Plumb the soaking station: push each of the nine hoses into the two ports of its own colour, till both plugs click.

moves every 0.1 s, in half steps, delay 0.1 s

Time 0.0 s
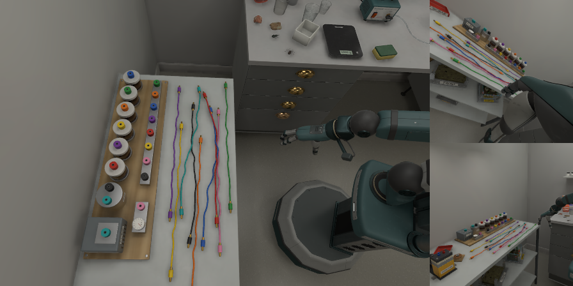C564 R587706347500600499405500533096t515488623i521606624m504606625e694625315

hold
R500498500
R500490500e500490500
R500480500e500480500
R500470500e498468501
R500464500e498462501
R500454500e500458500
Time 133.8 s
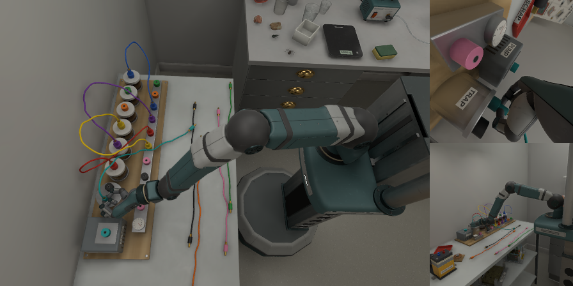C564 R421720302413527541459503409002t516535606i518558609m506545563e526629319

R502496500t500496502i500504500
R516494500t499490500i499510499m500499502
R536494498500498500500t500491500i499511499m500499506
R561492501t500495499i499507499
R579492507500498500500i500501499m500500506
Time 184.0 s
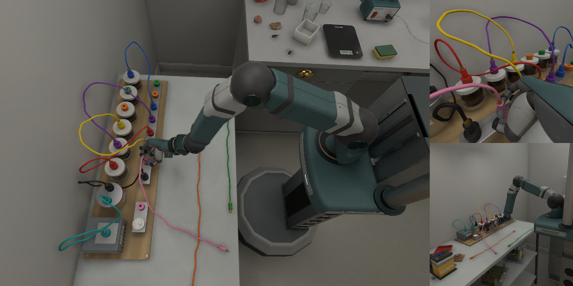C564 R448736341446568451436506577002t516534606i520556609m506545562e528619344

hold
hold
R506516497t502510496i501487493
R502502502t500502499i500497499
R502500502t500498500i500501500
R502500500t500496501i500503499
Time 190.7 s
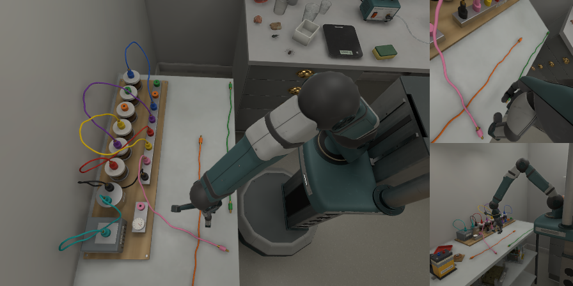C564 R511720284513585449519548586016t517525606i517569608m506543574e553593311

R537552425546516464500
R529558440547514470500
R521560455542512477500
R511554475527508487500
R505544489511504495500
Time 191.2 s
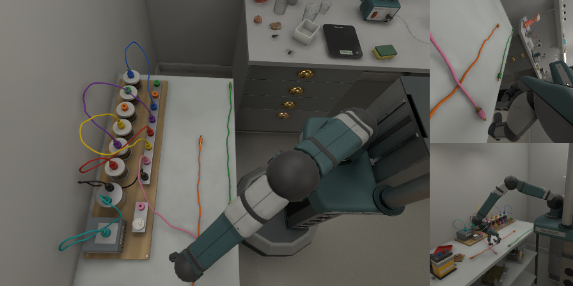C564 R521734267535592482539503592016t517525606i517569608m506543574e544621288

R502524498
R500508502500500500500
hold
hold
R500524500498496496500
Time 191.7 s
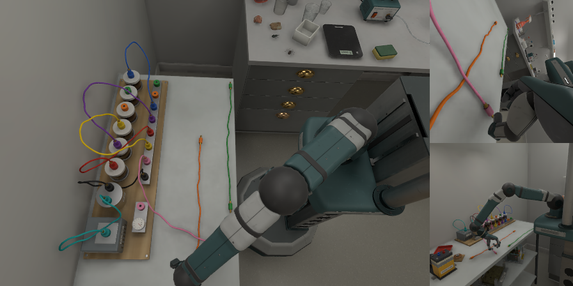C564 R522740266537592487540496591016t517525606i517569608m506543574e543629285

R502544498495492493500
R502548498
R502536498
R502520500
hold
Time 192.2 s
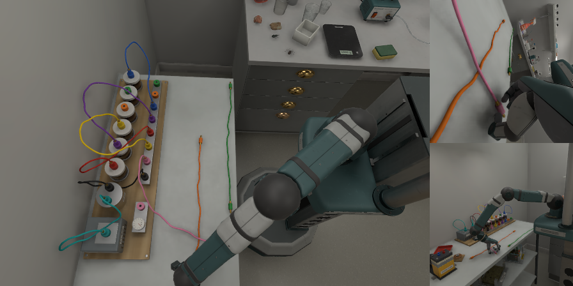C564 R522749265541590487537496593016t517525606i517569608m506543574e541637284

hold
Rt501504500i501495500
hold
Ri501495500
Rt500503500i500495500
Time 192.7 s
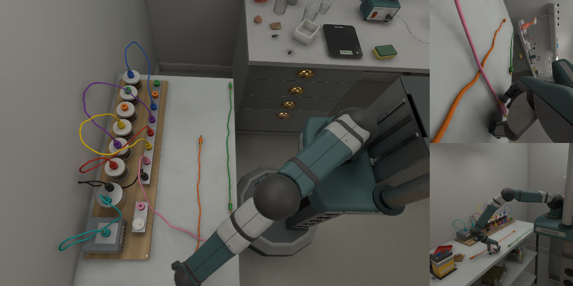C564 R522749265541590487537497593011t517528606i518565608m506543574e541637284

Ri500495500
Rt500498500i500495500
Rt500496500i501495500
hold
Ri500496501
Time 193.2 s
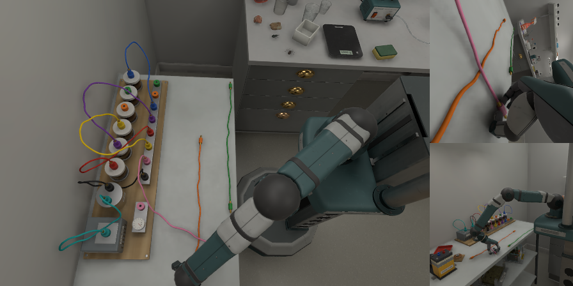C564 R522749265541590487537497593008t517528606i518559607m506543574e541637284

Rt500499501i500496501
Ri500496501
Ri501495500
Ri500499500
Rt501507498i501496497m500500499
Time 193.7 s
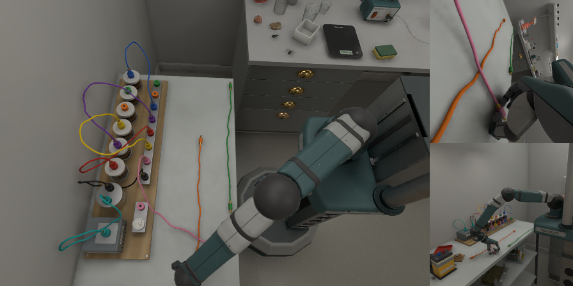C564 R522749265541590487537497593007t517526606i519554608m506543574e541637284

Rt501513495i502491494m500500497
Rt502516493i503487491
Rm500500497
Rt501513493i503484490m500500497
Rm500500497
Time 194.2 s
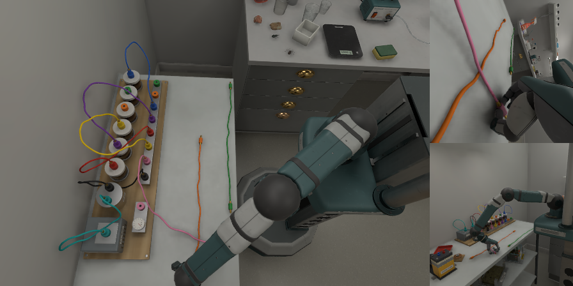C564 R522749265540591487537497593002t518532606i519555607m507543571e541637284

Rm500500497
hold
Rm500500497
R498498504
R493480507m500500497
R483454510496502500500
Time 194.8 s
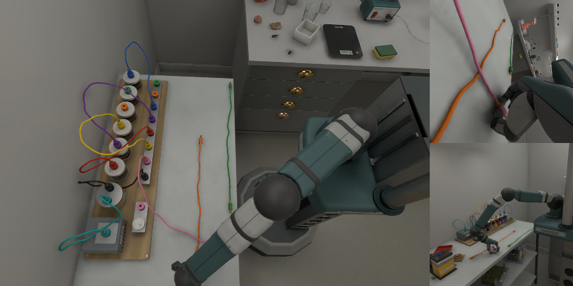C564 R522749265541590487537497593002t518533606i519556608m507543566e541637284

R472424515487502508500t500507495i502486492m500501498
R460406521476500515500t500503498i501490495m500501498
R451400526465496526500t500502498
R445404529458492535500i502489493m500501499
R439406531457488541500t500503497
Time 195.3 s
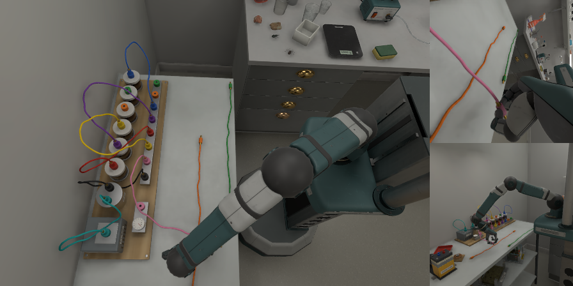C564 R513731269531591472536516592003t518532607i518556609m507544563e543616293

R436412534459486545500i502489494
R432416534464484549500
R427420533468484550500
R426424535472484554500t500505496i503488492
R422430538476484555500t500507495i503486491
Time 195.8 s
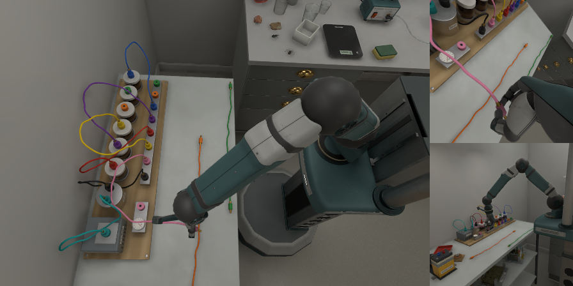C564 R495707277501582442509557581003t518532607i518556609m507545562e555590313

R418432540483484558500t500508494i503485490
R414434541487486560500t501510494i504483489
R412440543491486561500t501511493i504482488
R411446545495488563500t501512493i504481487
R407456547501488562500i504482488
